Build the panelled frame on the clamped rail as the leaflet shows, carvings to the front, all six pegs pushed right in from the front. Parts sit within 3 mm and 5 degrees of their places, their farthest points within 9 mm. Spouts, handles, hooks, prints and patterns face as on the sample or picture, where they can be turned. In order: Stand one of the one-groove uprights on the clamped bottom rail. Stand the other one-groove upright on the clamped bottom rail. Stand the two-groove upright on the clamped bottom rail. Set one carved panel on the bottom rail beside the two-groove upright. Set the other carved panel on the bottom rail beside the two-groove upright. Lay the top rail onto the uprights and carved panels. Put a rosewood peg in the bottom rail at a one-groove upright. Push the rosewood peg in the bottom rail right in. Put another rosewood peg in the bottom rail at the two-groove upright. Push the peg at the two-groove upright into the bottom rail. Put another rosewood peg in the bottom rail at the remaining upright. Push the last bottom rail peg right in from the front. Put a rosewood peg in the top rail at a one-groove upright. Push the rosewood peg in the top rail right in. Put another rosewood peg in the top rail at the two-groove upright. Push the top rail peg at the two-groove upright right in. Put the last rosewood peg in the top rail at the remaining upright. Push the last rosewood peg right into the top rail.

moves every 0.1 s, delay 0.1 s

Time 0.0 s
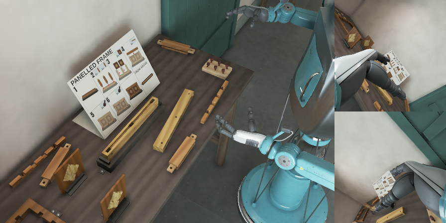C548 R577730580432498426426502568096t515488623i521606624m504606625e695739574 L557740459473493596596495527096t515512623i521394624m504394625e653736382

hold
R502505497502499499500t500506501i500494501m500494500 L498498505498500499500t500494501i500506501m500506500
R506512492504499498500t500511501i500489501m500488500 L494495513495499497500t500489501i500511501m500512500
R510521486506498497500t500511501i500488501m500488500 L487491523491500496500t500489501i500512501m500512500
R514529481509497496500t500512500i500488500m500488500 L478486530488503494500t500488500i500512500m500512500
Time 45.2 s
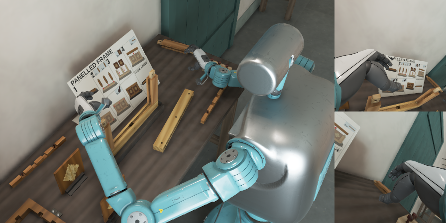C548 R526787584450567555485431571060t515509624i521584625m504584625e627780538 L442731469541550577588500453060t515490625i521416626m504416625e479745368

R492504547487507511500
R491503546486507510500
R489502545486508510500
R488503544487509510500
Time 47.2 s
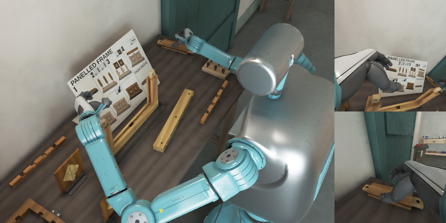C548 R513797630439569539541485590053t515513624i521581625m504581625e590771544 L442731470541550577588500453060t515490625i521416626m504416625e479745368

R498518501t500510499i500494499m500497499
R499515500t500504500i500495500m500495500
R500508500t500504500i500495500
R500503500t500497501i500496501m500496501
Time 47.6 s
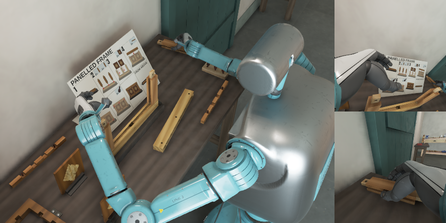C548 R512804631439569539541485590042t515519624i521575625m504576625e588771543 L442731469541550577588500453060t515490625i521416626m504416625e479745368

Ri500496500m500495500
Ri500495500m500495500
Rt500499500i500494500m500495500
Ri500499500m500495500
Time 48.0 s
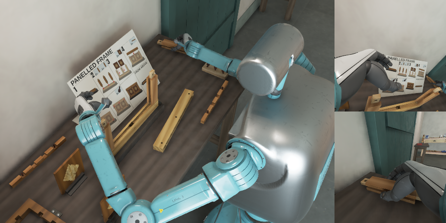C548 R512804631439569539541485590039t515516625i521571626m504571625e587771543 L442731470541550577588500453060t515490625i521416626m504416625e479745368

Ri500501500m500495500
Rm500495500
Rm500495500
Rt500504500i500498500m500499500
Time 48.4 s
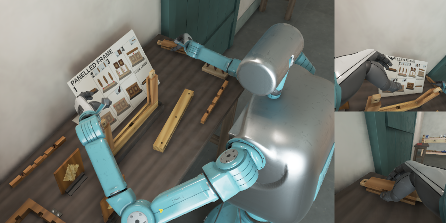C548 R512804631439569539541485590037t515516625i521571626m504565626e587771543 L442731469541550577588500453060t515490625i521416626m504416625e479745368

Rt501512498i500493498m500497498
Rt501516498i499491498m500497498
R500498500m500495498
R500489501t501515497i500492498
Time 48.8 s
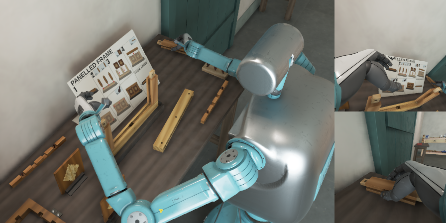C548 R512804631439569539541485590032t515519624i521568625m504565625e587771543 L442731469541550577588500453060t515490625i521416626m504416625e479745368

R500480501500499499500i500490498m500494498
R496476499501495497500t501516497i500488498m501492498e507495509
R492475496502491494500t501517496i500488497
R490473489503487492500t501520496i500487496m500492497
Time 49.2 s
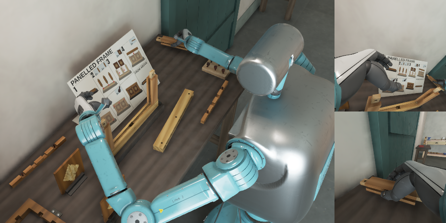C548 R511797630440571537536483592031t515520624i521567626m504564625e589770545 L442731470541550577588500453060t515490625i521416626m504416625e479745368

R490470480504485492500t501522495i499486496m500491497 L500500500
R492468470504484491500t502524494m500491496
R494466464504484491500i499486496
R495466459504484491500e517495509
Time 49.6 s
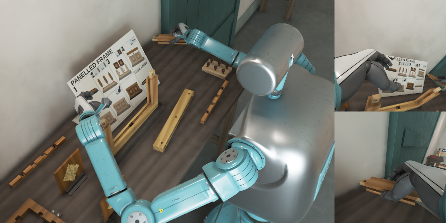C548 R507784620442577528513475596030t515520624i521567625m504563625e594769548 L442731470541550577588500453060t515490625i521416626m504416625e479745368

R495467457505484491500e514493509
R495468456505485491500e509493508
R494469455505485492500e504492507
R493470455505484492500
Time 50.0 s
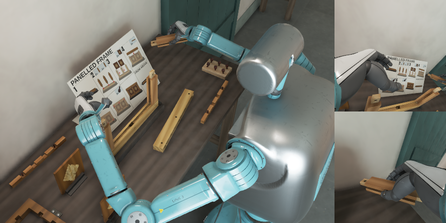C548 R505770602448582522488468594030t515520624i521567625m504563625e600766551 L442731470541550577588500453060t515490625i521416626m504416625e479745368

R493470455505484492500
R492472456505484492500
R490474457506484492500
R489477459506484492500
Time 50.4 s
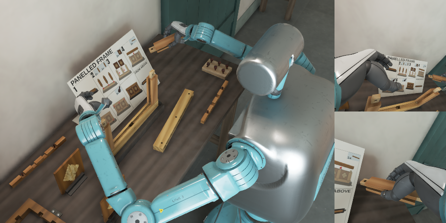C548 R502759583453587517463463585030t515520624i521567625m504563625e599763554 L442731470541550577588500453060t515490625i521416626m504416625e479745368

R488479461506484493500
R487480463506484493500
R486482464507484493500e482485503
R485485466507484493500
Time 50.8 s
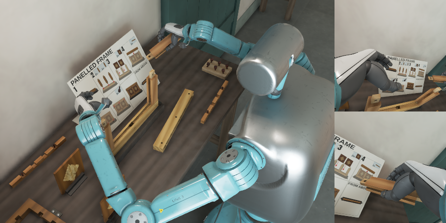C548 R497750566459590515440461570030t515520624i521567625m504563625e592758555 L442731470541550577588500453060t515490625i521416626m504416625e479745368

R484487468507484494500
R483489469507483494500
R482491470508483495500
R482492471508484495500
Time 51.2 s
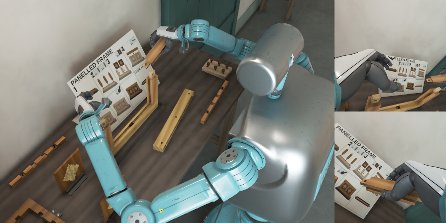C548 R490745553464592516422461549030t515520624i521567625m504563625e584753555 L442731470541550577588500453060t515490625i521416626m504416625e479745368

R482494472508484495500
R481495473508484496500
R481497474508484496500
R481498474508484496500t501523494m500492497
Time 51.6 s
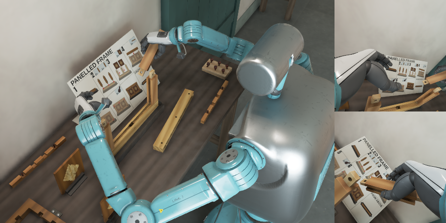C548 R482743541467592519410463524030t515520624i521567625m504563625e576748552 L442731470541550577588500453060t515490625i521416626m504416625e479745368

R481499474509483497500
R482499474509483497500
R483501473509484497500
R484501473509484498500
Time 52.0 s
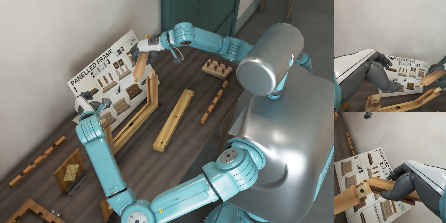C548 R474743530467591523406467497030t515520624i521567625m504563625e569745549 L442731470541550577588500453060t515490625i521416626m504416625e479745368

R484502473509484499500
R485503472509484499500
R486504472509484499500
R488504472510484499500
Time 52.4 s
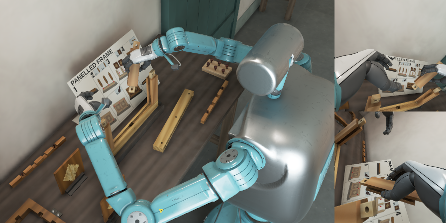C548 R467744519463589527409471471030t515520624i521567625m504563625e563742545 L442731470541550577588500453060t515490625i521416626m504416625e479745368

R490505472510484499500
R492506471510484500500e491494493
R494507471509484501500
R496508472509484501500
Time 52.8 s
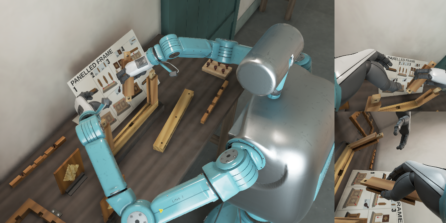C548 R463746507457585531418478447030t515520624i521567625m504563625e558740541 L442731470541550577588500453060t515490625i521416626m504416625e479745368

R498508473510484501500
R500510474510484501500
R502512476510484502500
R505514479510484502500
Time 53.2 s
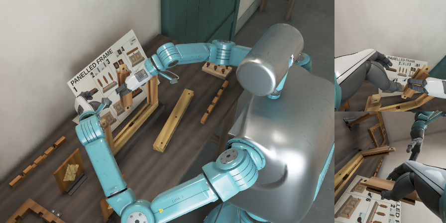C548 R461750495449580532434487426030t515520624i521567625m504563625e555739538 L442731470541550577588500453060t515490625i521416626m504416625e479745368

R508515482510484502500t500523494i500485495
R510517487510485502500
R510518491509487502500
R508518495506491502500
